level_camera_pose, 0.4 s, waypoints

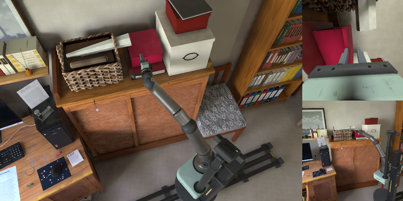R -83 1170 1088, -25 -1 97, 0 -100 -1, 26. Base. Camera 2602, -1 84 54, 100 2 0
R479793522475499597500400499026 B500500500

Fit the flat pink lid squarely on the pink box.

R478792526474498597500400498026
